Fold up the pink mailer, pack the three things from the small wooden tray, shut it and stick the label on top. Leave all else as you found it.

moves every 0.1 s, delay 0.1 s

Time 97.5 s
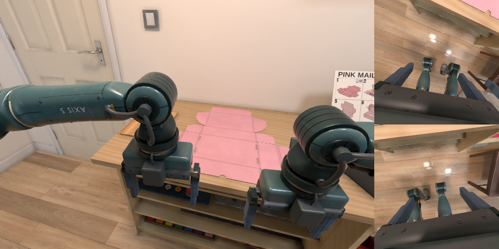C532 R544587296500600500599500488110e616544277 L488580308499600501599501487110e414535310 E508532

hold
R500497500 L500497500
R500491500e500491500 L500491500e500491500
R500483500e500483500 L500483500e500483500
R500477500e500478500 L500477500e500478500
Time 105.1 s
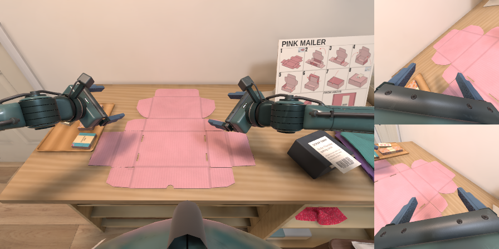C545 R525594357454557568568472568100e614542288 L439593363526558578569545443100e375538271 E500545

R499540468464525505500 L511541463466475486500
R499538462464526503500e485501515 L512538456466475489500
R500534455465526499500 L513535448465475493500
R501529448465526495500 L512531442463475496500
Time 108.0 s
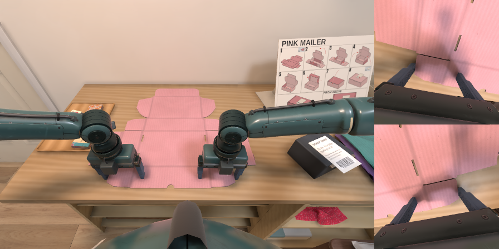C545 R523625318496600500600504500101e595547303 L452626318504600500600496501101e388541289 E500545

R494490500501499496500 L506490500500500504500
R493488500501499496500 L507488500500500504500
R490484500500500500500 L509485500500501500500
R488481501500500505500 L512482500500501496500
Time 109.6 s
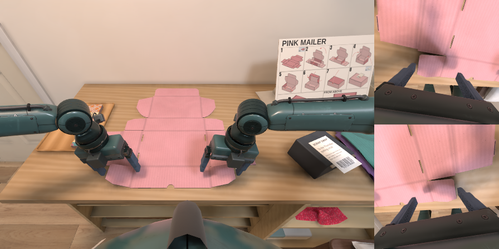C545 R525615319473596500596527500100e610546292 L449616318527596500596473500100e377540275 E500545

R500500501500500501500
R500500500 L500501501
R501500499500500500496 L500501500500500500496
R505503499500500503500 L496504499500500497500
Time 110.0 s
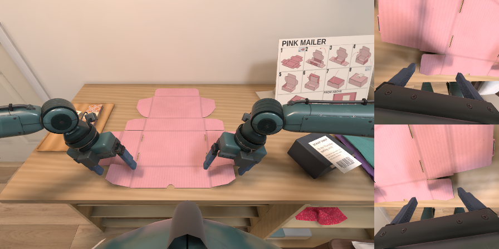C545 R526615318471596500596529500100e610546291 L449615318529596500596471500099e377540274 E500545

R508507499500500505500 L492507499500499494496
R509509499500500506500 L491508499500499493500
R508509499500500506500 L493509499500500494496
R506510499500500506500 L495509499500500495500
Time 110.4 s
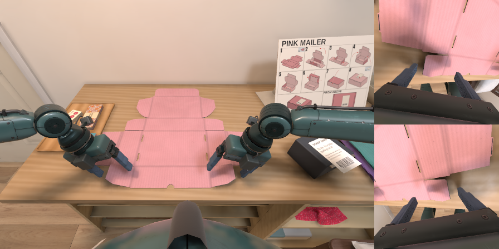C545 R528617318465594500594535500100e614548287 L447618318536593500593464501092e375542270 E500545

R502510499500500505496 L499509500500500495496
R489504500 L510504500500500498500
R478500501500500500496 L521499500500500501496
R479499501 L520498501500500500500
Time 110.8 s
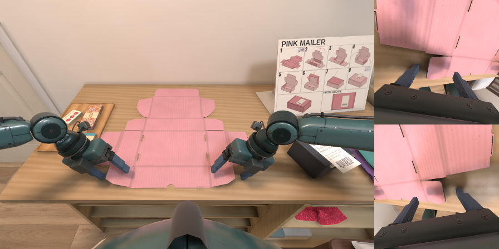C545 R527620318459591500591541500088e614551287 L448621318541591500591459500080e375544271 E500545

R488497500500500501496 L511496500500500499496
R493497500500500502500e498496503 L506496499500500498500
R494498500500500502496e499497502 L506497500500500498496
R496499500500500502500 L504499500500500498500
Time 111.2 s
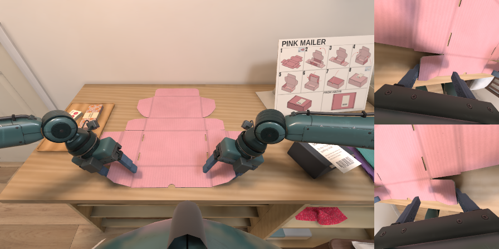C545 R522619318458591500591542500081e612550289 L453620318542591500591458501073e376544273 E500545

R497499500500500502496 L503500500500500498496
L502500500
R500500500500500501496 L501500500500500500496
R500500500
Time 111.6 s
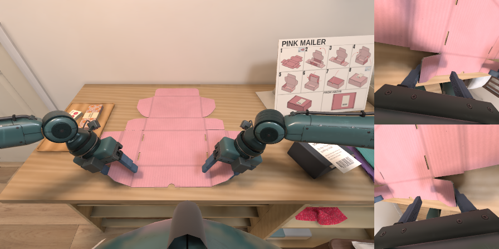C545 R521618318457590500590543500073e612551289 L454619318544590500590456501065e376544273 E500545

R500500500500500500496 L500500500500500500496
hold
R499500500500500500496 L500500500500500500496
hold
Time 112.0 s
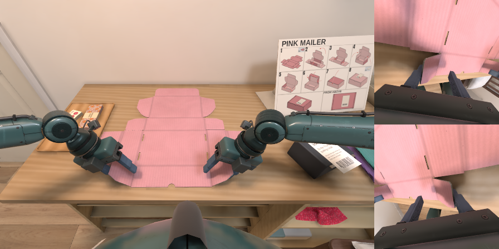C545 R521618318456590500590544500069e612551289 L454619318544590500590456501061e376544272 E500545

R500500500500500500496 L500500500500500500496
hold
R500500500500500500496 L500500500500500500496
hold
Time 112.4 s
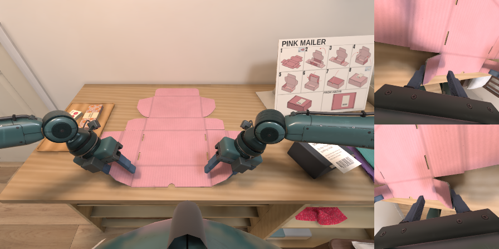C545 R521618318456590500590544500058e612551289 L454619318544590500590456501050e376544272 E500545

R500500500500500500496 L500500500500500500496
hold
R500501500500500500496 L500500500500500500496
hold
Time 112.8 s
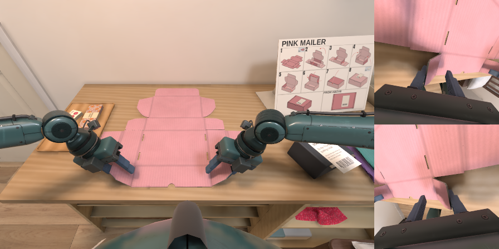C545 R521618318456590500590544500050e612551289 L454619318544590500590456501042e376544272 E500545

R500500500500500500496 L500500500500500500496
hold
R499500500500500500496 L501501500500500500496
hold
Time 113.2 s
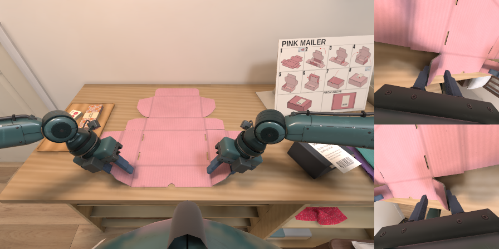C545 R521618318456590500590544500042e612551289 L454619318544590500590456501034e376544272 E500545

R500500500500500500496 L500500500500500500496
hold
R500500500500500500496 L500500500500500500496
hold
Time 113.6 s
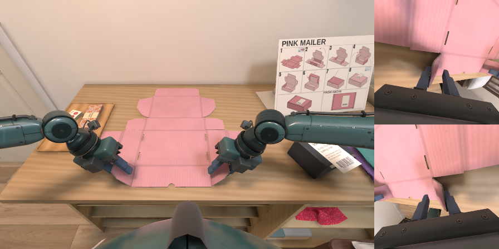C545 R521618318456590500590544500038e612551289 L454619318544590500590456501030e376544272 E500545

R500500500500500500496 L500500500500500500496
hold
R500500500500500500496 L500500500500500500496
hold
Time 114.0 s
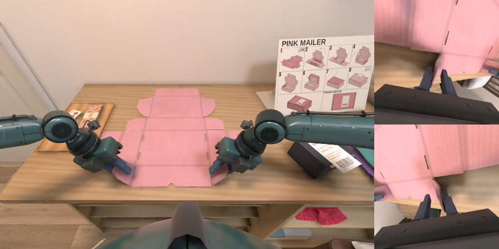C545 R521618318456590500590544500027e612551289 L454619318544590500590456501018e376544272 E500545

R500500500500500500496 L500500500500500500496
hold
R499500500500500500496 L501500500500500500496
hold
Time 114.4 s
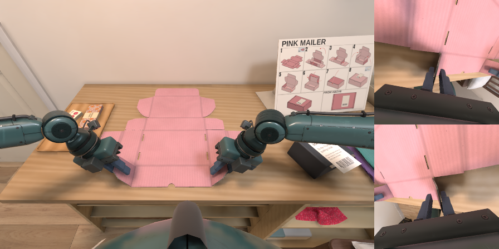C545 R521618318456590500590544501019e612551289 L454619318544590500590456501011e376544272 E500545

R500500500500500500496 L500500500500500500497
hold
R500501500500500500496 L500500500500500500497
hold
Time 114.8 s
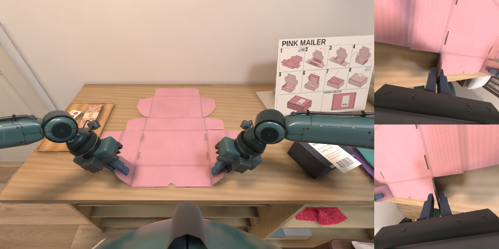C545 R521618318456590500590544501011e612551289 L454619318544590500590456501003e376544272 E500545

R500500500500500500497
hold
R500500500500500500497
L500501500500500500506
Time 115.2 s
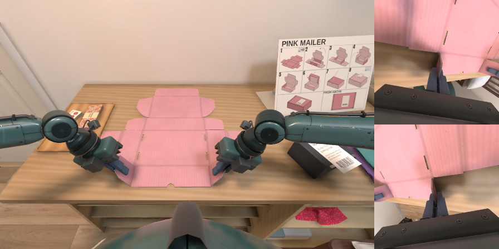C545 R521619318456590500590544501006e612551289 L454619318544590500590456501002e376544272 E500545

L499501500
hold
hold
R502499503490502500506 L499499503490499500500e507497512
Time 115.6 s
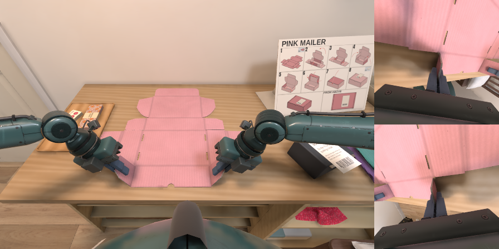C545 R521618318455589500589545501002e612551289 L454619318545589500589455500002e376544272 E500545

R502496506480504502500 L500496506480497497500
R503497507479507510500 L499496507479493490500
R504499507482511517500 L497498507482489483500
R505500507483514520500 L497499508483486480500
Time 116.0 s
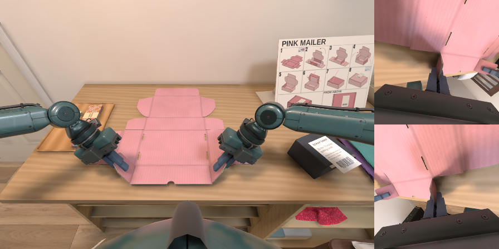C545 R522616320441579480581555480004e613555287 L453617320559579481581445521003e378547276 E500545

R505499507483516518506 L497498508483484481506
R505499507483519512500 L498498508483481487500
R505501506482522506506 L499499507482478494506
R506502505481524503506 L500500505480476497506
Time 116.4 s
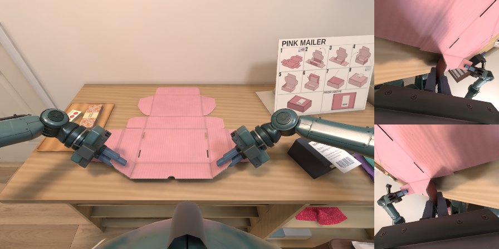C545 R524616323422559480559561448008e616561281 L452617323579559481558439554008e378552273 E500545

R506503504481525502506 L499502504480475498506
R506503504481526499506e511493489 L499503504481474501506e494495489
R507504503481527495506 L498503503482474504506e492491488
R507504502482527493506 L497503503482473506506
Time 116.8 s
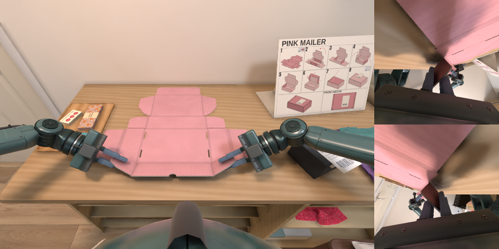C545 R526616324415553492535543417015e620561277 L452617324584553493534457584015e376552270 E500545

R507506501482527492506 L497504501481474507506
R508506500480522491500 L497505500480479509500
R508506500478517489506 L498506500478484511506
R507506500475511486506 L498506500476489513506
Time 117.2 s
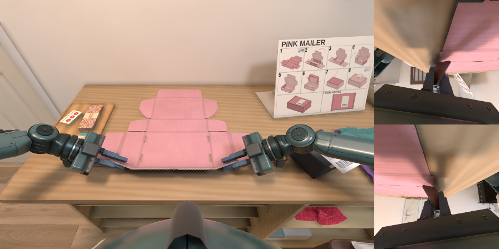C545 R528618325419559502511518402013e622557275 L452619325580559503509482598012e374550267 E500545

R506504499474506486500 L500505499474494514506e512485525
R506504499473503487506 L501504499473498513506
R505504500472500488500e478492529 L502504499472501512506e523497534
R505504500471498489506e473495531 L502503500472503511506e527504535
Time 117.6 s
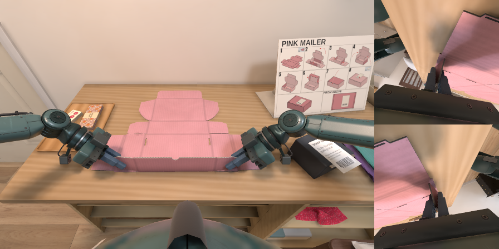C545 R531619325433571480501474404007e615550286 L452620325568571480501527596007e381544280 E500545

R505503500472497490500 L503503500472503510500
R505503499472497492506 L503503499472504508506e532516531
R504502497475496493500 L503503497475504507500
R504502495494496493506 L503503494494504507506e508508506
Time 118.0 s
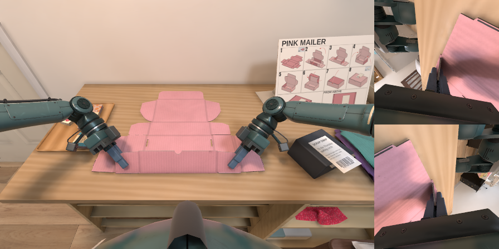C545 R533620325442565451500440420003e606551295 L453621324559565452500559580003e391548290 E500545

R504501493515496494500 L502501493515504507500
R504499490526495494500 L502499491525504506500
R504500491528495493500 L501500491527504507500
R505500492528496490500 L500501491527504510500
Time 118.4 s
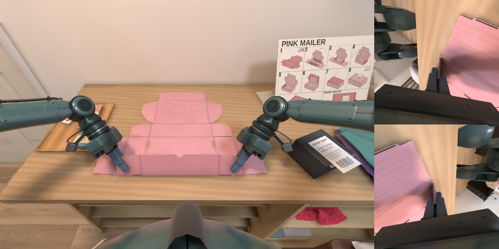C545 R534620322451579464500459409003e608547293 L454621322550579465499541591003e388547288 E500545

R506500492527497488500e513474488 L500502490527503512500e492490490
R506500493526497488500 L500502492526502513500e490483487
R505499495524496487500e504486495 L499501494524504513500
R505499499517489484500e494495506 L499500499517511516500
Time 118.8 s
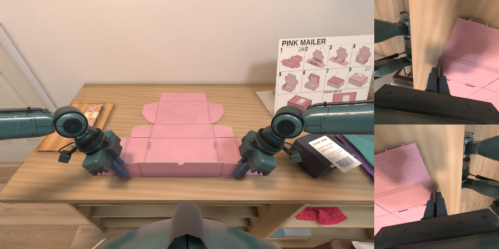C545 R537620318467594502502503400003e616536287 L454621318533594503501497600003e380538279 E500545

R505500504510483481500 L499500503510517519500
R504500507506480479500 L500500506506520521500
R504499507506479479500 L501500507505522521500
R501498509506476482500 L503500509506524517500
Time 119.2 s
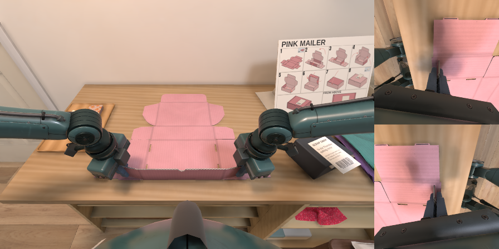C545 R539620319492599509531511406003e607533294 L455621319508599509531489594003e389533289 E500545

R499499510506474486500e477489516 L505500509506526513500
R497499509505473488500 L507499509505527512500e524491518
R496499508505473488500 L509500509505527512500e525490518
R494499508505473490500 L510500508505527511500
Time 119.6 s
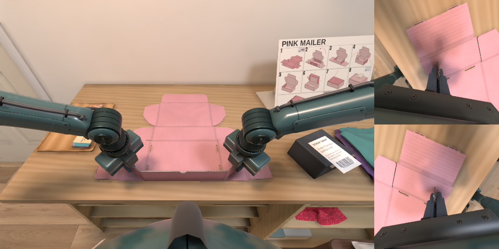C545 R537619323504598518568511427003e599529300 L458620323496598518567489574003e397529296 E500545

R492499507504473491500 L510500507505528509500
R489500506503472492500 L512500506504528507500e512502508
R487500506503471493500 L513501505503529507500e507507506
R487501505502471494500e492505505 L514502504502529506500e509504506
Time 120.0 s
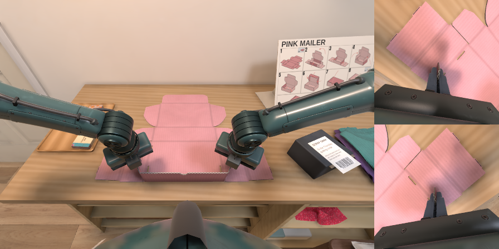C545 R534619326505597525590507457003e595527302 L462619326496597526590492544003e400529298 E500545

R486502504502472494500e494507504 L514502504502529506500e511499507
R486502504502472495500e491502505 L515503504502529506500e513496507
R487502504502473495500e490498504 L514503504503527505500e510497506
R492503504502483497500e493498503 L508503504502516503500e505499503
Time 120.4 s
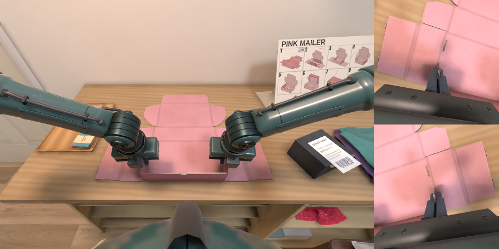C545 R527618328499595530600500504003e591527304 L468619328501596530600501497003e405528301 E500545

Re497500501 L503503503e502501502
R500502503 L501503503501501500500
hold
hold
